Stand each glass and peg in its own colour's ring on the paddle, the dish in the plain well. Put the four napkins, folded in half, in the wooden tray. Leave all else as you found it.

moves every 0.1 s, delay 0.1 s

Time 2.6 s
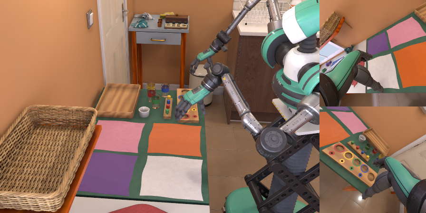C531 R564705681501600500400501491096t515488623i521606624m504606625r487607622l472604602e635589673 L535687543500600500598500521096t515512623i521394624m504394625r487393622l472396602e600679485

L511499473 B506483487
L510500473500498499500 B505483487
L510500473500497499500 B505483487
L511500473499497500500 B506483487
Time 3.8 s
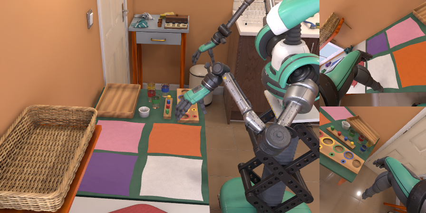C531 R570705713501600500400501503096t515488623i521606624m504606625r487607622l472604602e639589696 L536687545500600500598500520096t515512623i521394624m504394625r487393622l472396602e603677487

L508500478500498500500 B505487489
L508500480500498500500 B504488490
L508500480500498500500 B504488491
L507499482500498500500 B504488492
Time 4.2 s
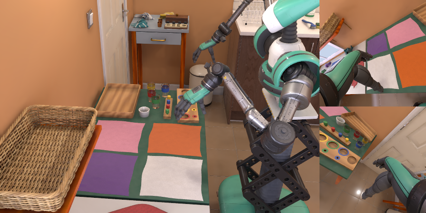C531 R571705721501600500400501506096t515488623i521606624m504606625r487607622l472604602e640589702 L535687545500600500598500519096t515512623i521394624m504394625r487393622l472396602e606674487

L506499484499498500500 B503489492
L505500485 B503490493
L505500486500499500500 B503492493
L505500486 B503493494
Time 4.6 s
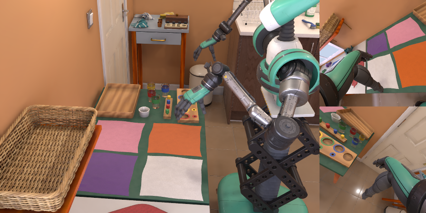C531 R573705728501600499400501508096t515488623i521606624m504606625r487607622l472604602e641589707 L535687545500600499598500520096t515512623i521394624m504394625r487393622l472396602e609670487

L504500488500499500500 B502493495
L504499490 B502494496
L503499493500499499500 B502495496
L502499494e507488495 B501496497
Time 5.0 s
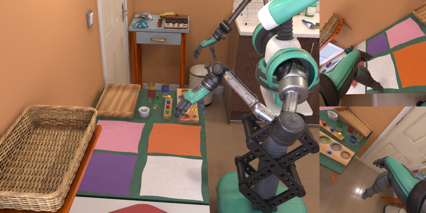C531 R574705732501600500400501510096t515488623i521606624m504606625r487607622l472604602e642589710 L535687545500600499598500519096t515512623i521394624m504394625r487393622l472396602e612665487

L501500495500499500500e505488496 B501497498
L502500496e505493497 B501498498
Le502497499
hold
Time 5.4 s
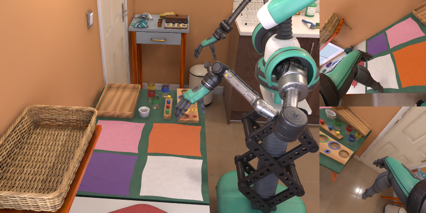C531 R575705734501600500401501510096t515488623i521606624m504606625r487607622l472604602e643589711 L535687545500600499598500520096t515512623i521394624m504394625r487393622l472396602e613661487

hold
hold
hold
R500501500
R500502501499501501500
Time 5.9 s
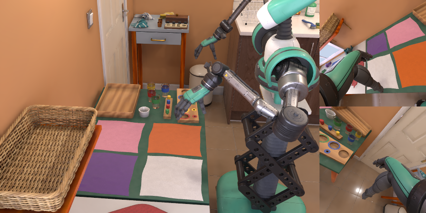C531 R575705734501600500401501511096t515488623i521606624m504606625r487607622l472604602e643589711 L535687545501600499598500520096t515512623i521394624m504394625r487393622l472396602e613660487

R499503501499502502500
R498505500498503502500e518514516
R497508498498504502500e522520520
R495510496497504503500e523525523
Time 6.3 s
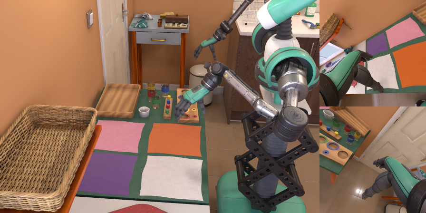C531 R574706734499600498401499513096t515488623i521606624m504606625r487607622l472604602e647592715 L535687545501600500598500520096t515512623i521394624m504394625r487393622l472396602e613660487

R491512492496503503500e524532525
R486513487496502503500e523539526
R481513481496501503500e519545526
R477512474495499503500e513550525
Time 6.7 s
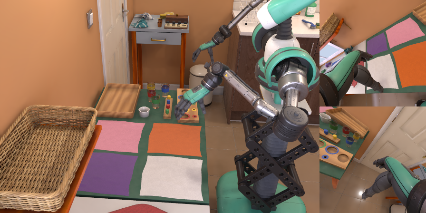C531 R570712731495600493402496518096t515488623i521606624m504606625r487607622l472604602e656605725 L535687545501600500598500520096t515512623i521394624m504394625r487393622l472396602e613661487

R473511468495498502500e506554524 L500500500
R470509464495498501500e497556521
R469508461496499499500e487556517
R470507458497499497500e479554513
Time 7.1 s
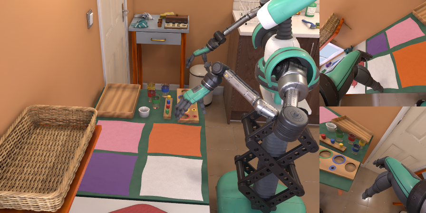C531 R559716717492599485401495516096t515488623i521606624m504606625r487607622l472604602e659627735 L535687545500600499598500520096t515512623i521394624m504394625r487393622l472396602e613660487

R470504456499499496500e471548509
R470499455501499496500e465543504
R473495455502499497500e460536500
R475489457504498498500e458527496
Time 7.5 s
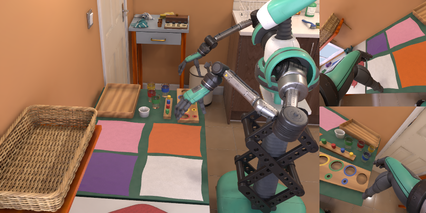C531 R547718699498599483401500515096t515488623i521606624m504606625r487607622l472604602e647647739 L535687545500600499598500520096t515512623i521394624m504394625r487393622l472396602e613661487

R477484460506497499500e456517493
R480484463507497499500e459513492
R483482468507498500500e462508490
R487483473506499500500e467503490
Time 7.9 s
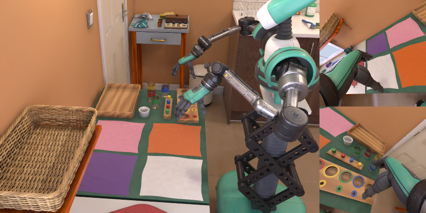C531 R537713682501600491401502511096t515488623i521606624m504606625r487607622l472604602e629656737 L535687545500600499598500520096t515512623i521394624m504394625r487393622l472396602e613661487

R491485479505499501500
R494489485505499501500
R496492491
R498496496
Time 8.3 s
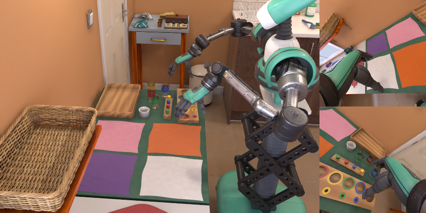C531 R533707673500600499400500510096t515488623i521606624m504606625r487607622l472604602e618657733 L535687545500600499598500520096t515512623i521394624m504394625r487393622l472396602e613661487

hold
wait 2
Rr500498500
Ri501500500m501500500r500475500l501490505
Ri502500500m502500500r501445484l504460505
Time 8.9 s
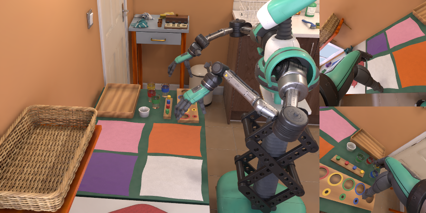C531 R532706672500600500400500510096t515488623i521606624m504606625r487606622l472604602e617658732 L535687545500600499598500520096t515512623i521394624m504394625r487393622l472396602e613661487

Ri502500500r502441459l507438483
Rr502462446l506448457
Rr502487462l503476456
Rl500498475
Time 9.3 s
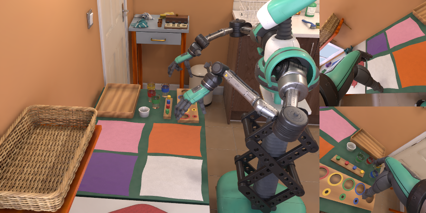C531 R532706672500600500400500510096t515488623i523606624m506606625r489541583l478542587e617658732 L535687545500600499598500520096t515512623i521394624m504394625r487393622l472396602e613661487

Rr500500496l500501491
Rt500503501i501494501m500497500l500500496
R499501500t500509501i501488501m500491500
R497503500t500511501i500486501m500488500
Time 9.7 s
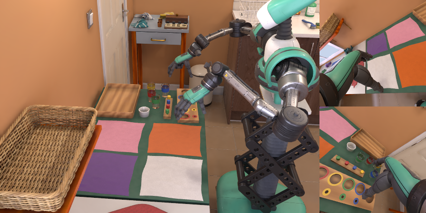C531 R532706672500600500400500510096t515488623i523604625m506606625r490540567l478539561e617658732 L535687545500600499598500520096t515512623i521394624m504394625r487393622l472396602e613661487

R495505500t500512500i500488500m500488500
R493506500t500512500i500489500m500488500
R491508500t500513500i500489500m500488500
R490509500501499500500t500514500i500489500m500488500
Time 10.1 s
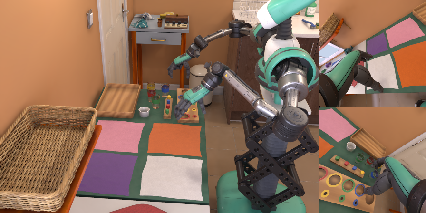C531 R530708672500600500400500510071t515503624i524587626m506591625r490540566l478539560e615658732 L535687545500600499598500520096t515512623i521394624m504394625r487393622l472396602e613661487

R489510500t500512500i500495500m500488500
R489511500t500503500i500495500m501495500
R489511501t500502500i500497500m501495500
R489511500t500498500i500499500m500499500
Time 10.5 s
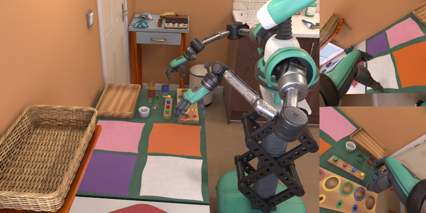C531 R526712672501600501400500509045t515517624i524577626m506577625r490540566l478539560e612661730 L535687545500600499598500520096t515512623i521394624m504394625r487393622l472396602e613661487

R490512500t500510499i500496499m500494499r500500499l501501499
R491513500t500502500i500499500m500499500r501500500l501500500e494502496
R491513501t500507499i500496499m500496499r500500499l501500499
R492512501t500498500i500501500m500502500r500500501l500500501
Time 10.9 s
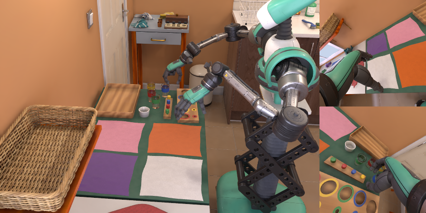C531 R522718672501600501400501509037t515521624i524573625m506573625r490540566l479539559e610662728 L535687545500600499598500520096t515512623i521394624m504394625r487393622l472396602e613661487

R494514500m500501500l500501500
R495514500l500500501
R497515500
R499514500r500500499
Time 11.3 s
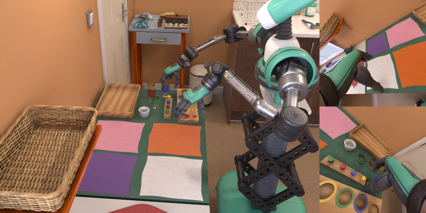C531 R519723673501600501400500509039t515520624i524574625m506574625r490540567l479539560e608664726 L535687545500600499598500520096t515512623i521394624m504394625r487393622l472396602e613660487

R500512500l500500499
R499510500
R499507500
R500505500
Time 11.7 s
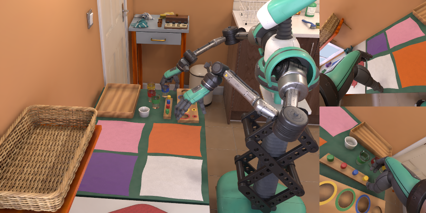C531 R518729673500600500400500509040t515519624i524574625m506574625r490540566l479539560e608666725 L535687545500600499598500520096t515512623i521394624m504394625r487393622l472396602e613660487

hold
hold
hold
R500502500
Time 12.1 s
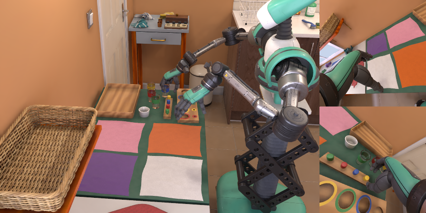C531 R518730673500600500400500509040t515519624i524574625m506574625r490540566l479539559e607667725 L535687545500600499598500520096t515512623i521394624m504394625r487393622l472396602e613660487

R499506501
R499510501
R499511500
R500512500
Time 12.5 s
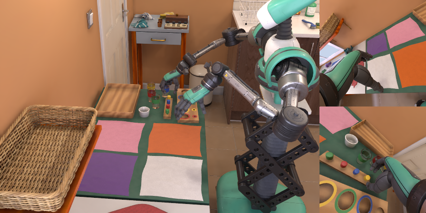C531 R518733673500600500400500509040t515519624i524574625m506574625r490540566l479539559e607668725 L535687545500600499598500520096t515512623i521394624m504394625r487393622l472396602e613660487

R500513500
R500514500
R500513500
R500510500
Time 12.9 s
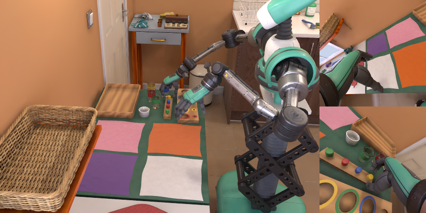C531 R518739673500600500400500509040t515519624i524574625m506574625r490540566l479539559e607670724 L535687545500600499598500520096t515512623i521394624m504394625r487393622l472396602e613660487

R500507500
R500503500499500501500
R500501500
hold
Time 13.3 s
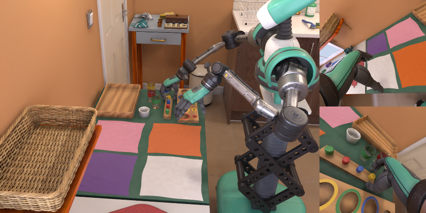C531 R518741673500600500400500509040t515519624i524574625m506574625r490540566l479539559e607671723 L535687545500600500598500520096t515512623i521394624m504394625r487393622l472396602e613660487

hold
Rt500504500i500496500m500496500
hold
Rt500504500i500496500m500496500
Rt500503500i500496500m500496500
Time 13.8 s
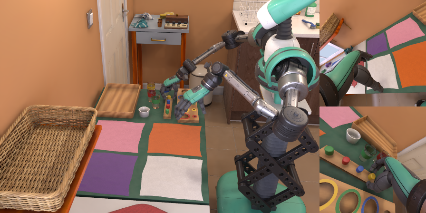C531 R518741673500600500400500509033t515523624i524571625m506571625r490540566l479539559e607672723 L535687545500600499598500520096t515512623i521394624m504394625r487393622l472396602e613660487

Rt500503500i500496500m500496500
Rt500503500i500496500m500496500
Rt500503500i500496500m500496500
Rt500503500i500496500m500496500
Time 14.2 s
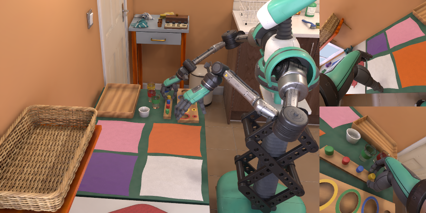C531 R518741673500600500400500509026t515525624i524567625m506566625r490540566l479539559e607672723 L535687545500600499598500520096t515512623i521394624m504394625r487393622l472396602e613660487

Rt500504500i500496500m500496500
Ri500496500m500496500
Rt499504500i500496500m500496500
Rt499504500i500496500m500496500
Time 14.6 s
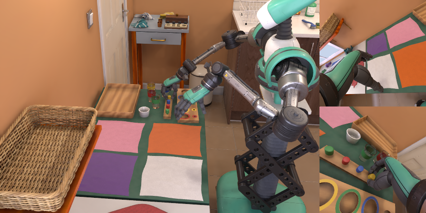C531 R518741673500600500400500509017t516529624i524561625m506561625r490540566l479539559e607672723 L535687545500600499598500520096t515512623i521394624m504394625r487393622l472396602e613660487

Rt500499500i500496500m500501500
Ri500496500m500501500
Rt500499500i500495500
Rt500506499i499499499m500497499
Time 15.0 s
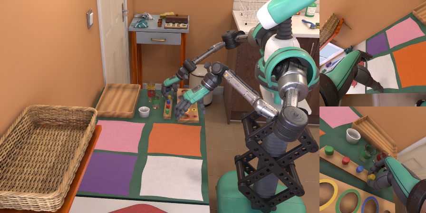C531 R518741673500600500400500509016t515529624i524557625m506561625r490540566l479539559e607672723 L535687545500600499598500520096t515512623i521394624m504394625r487393622l472396602e613660487

Rt501511497i499498498m500495498r500501498l500500498
Rt501511497i499498498m500494498r500500497l501500497
Rt501511497i499496498m499493497r500500497
Rt500512497i499495499m499492497r500500497l501501497
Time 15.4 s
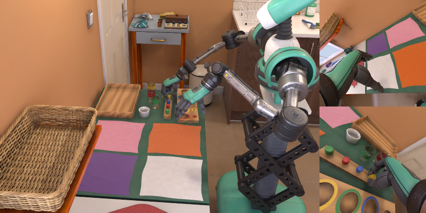C531 R518741673500600500400500509011t516532624i523556624m507561625r490540563l479539557e607672723 L535687545500600499598500520096t515512623i521394624m504394625r487393622l472396602e613660487

Rt500513496m499491496r500500497
Rr500500497l500500498
Rt500514496i499495498m500490496r500500497l500500498
R500499500l500500498
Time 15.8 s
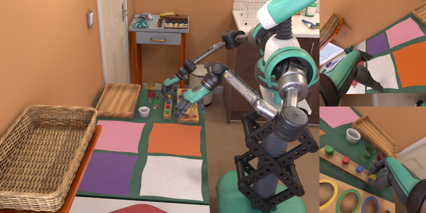C531 R518741673500600500400500509010t515533624i523555625m506561625r490540560l479540554e607672723 L535687545500600500598500520096t515512623i521394624m504394625r487393622l472396602e613660487

R500497500t501515496i499495498m500489496r500501497l500501498
R500495501t501516495m499489495l500501498e498495501
R500494501501501500500
R500493501i499495498r499501499l500501499
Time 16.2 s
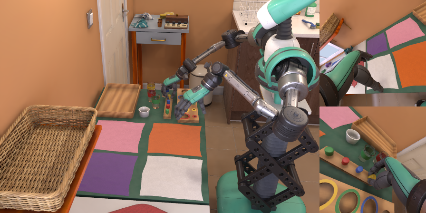C531 R518740673499600500400499509009t515533624i523554624m506561626r490541557l478541552e607671724 L535687545500600499598500520096t515512623i521394624m504394625r487393622l472396602e613661487

R501492500t501517494m500488494
R500491501r500502499
R500492501t501518494i499495498m500487494
R500493501
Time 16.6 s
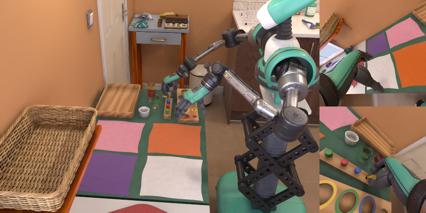C531 R518737673499600500400499510009t515533624i523553624m506561626r490542556l478542551e607669724 L535687545500600500598500520096t515512623i521394624m504394625r487393622l472396602e613661487

R501495501t501519493i499494498m499486494
R501497500
R500499500
hold
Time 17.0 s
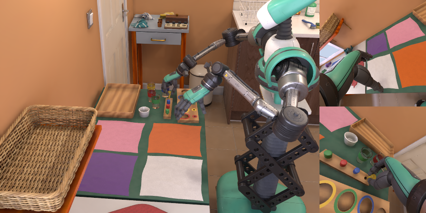C531 R518735673500600501400499510008t515534624i523553624m506561626r490543556l478542551e608669725 L535687545500600499598500520096t515512623i521394624m504394625r487393622l472396602e613661487

hold
hold
R503496499
R505492499
R509489498501500499500t500519493i499496498m499485492
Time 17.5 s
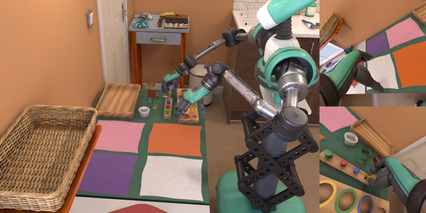C531 R518734673500600501400499510008t515534624i523553624m506561626r490543556l478542551e608668725 L535687545501600499598500520096t515512623i521394624m504394625r487393622l472396602e613661487

R513488495502500499500
R518490488502500499500
R521494483502500500500
R523497479503500499500
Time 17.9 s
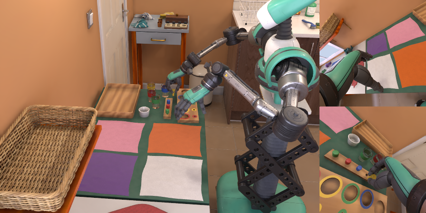C531 R525730670500600503400500510008t515534624i523552624m505561625r490543556l478542551e609667726 L535687545500600499598500520096t515512623i521394624m504394625r487393622l472396602e613661487

R524499478503500499500
R523500478502500499500e496502497
R523501478502500499500e495502496
R523500478503500499500
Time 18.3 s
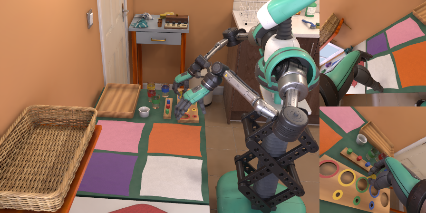C531 R534729661501600506400500510008t515534624i523552624m505561625r490543556l478542551e609668725 L535687545501600499598500520096t515512623i521394624m504394625r487393622l472396602e613661487

R524500478503500499500
R524501478503500499500
R523501478
R523502478502500500500t499519493i499497499
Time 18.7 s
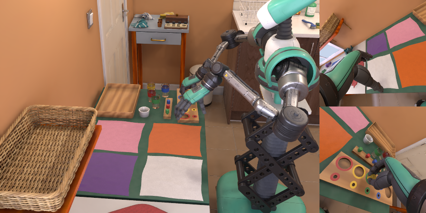C531 R544730652502599510400501510008t515534624i523552624m505561625r490543556l478542551e606671723 L535687545500600499598500520096t515512623i521394624m504394625r487393622l472396602e613660487

R522505480
R515510486
R508514492e497505495
R503515497500500499500
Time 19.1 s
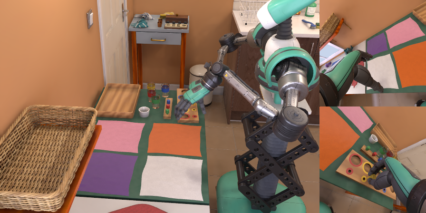C531 R552732645501599512400500510008t515534624i523553624m505561625r490543556l478542551e604675719 L535687545500600500598500520096t515512623i521394624m504394625r487393622l472396602e613660487

R501511499
R500507501
R500502501
hold
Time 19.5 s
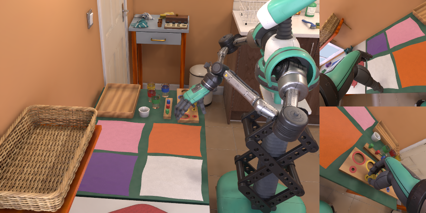C531 R552737645502599512400501510008t515534624i523553624m505561625r490543556l478542551e603676718 L535687545500600500598500520096t515512623i521394624m504394625r487393622l472396602e613660487

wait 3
R499500500t499519493i499498499m500484492
hold
R498501501
R498502501
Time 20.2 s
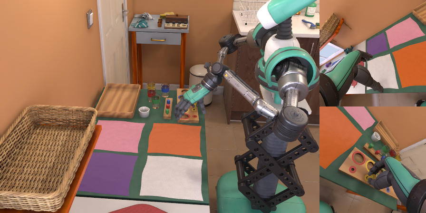C531 R552737645502599512400501510008t515534624i523553624m506561625r490543556l478542551e603676718 L535687545500600499598500520096t515512623i521394624m504394625r487393622l472396602e613660487

R499503501
R500504500
R501504500
R501504500
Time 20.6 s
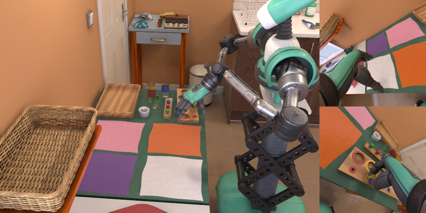C531 R552738645502599512400501510008t515534624i523553624m506561625r490543556l478542551e604677718 L535687545500600499598500520096t515512623i521394624m504394625r487393622l472396602e613660487

R500504500
R500504500
R500504500
R500503500
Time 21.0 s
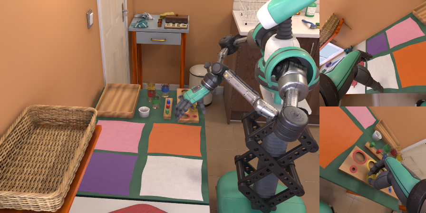C531 R552740645502599512400501510008t515534624i523553624m506561625r490543556l478542551e604677717 L535687545500600499598500520096t515512623i521394624m504394625r487393622l472396602e613660487

R500503500
R500503500
hold
R501501500
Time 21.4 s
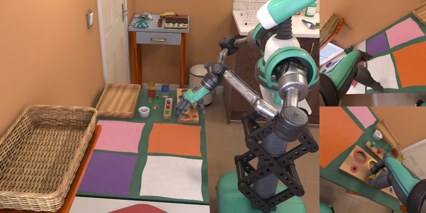C531 R552741645502599512400501510008t514534624i523553624m506561625r490543556l478542551e604678717 L535687545500600499598500520096t515512623i521394624m504394625r487393622l472396602e613660487

Rt499519493i500499500m500483491
hold
Rm499484492
hold
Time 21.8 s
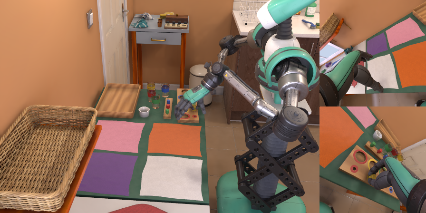C531 R552741645502599512400501510008t514534624i523553624m508561625r490543556l478542551e604678717 L535687545500600500598500520096t515512623i521394624m504394625r487393622l472396602e613660487

Rt499510497m499492496
Rt501500500i500500499m502500500
Rt500499500i500501500m501501500
Rt500498500i500502500m501501500
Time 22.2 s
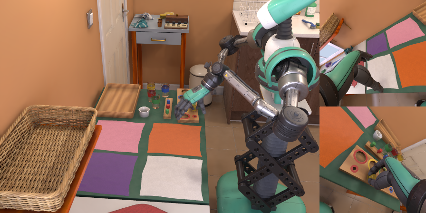C531 R552741645502599512400501510010t514533624i523553624m508563626r490543556l478542551e604678717 L535687545500600500598500520096t515512623i521394624m504394625r487393622l472396602e613660487

Rt500498500i500503501m500501500
Rt500497500i500503501m500502500
Rt500492500i500512501m500508499r500499504l500499503
Rt501490500i500516500m499510499
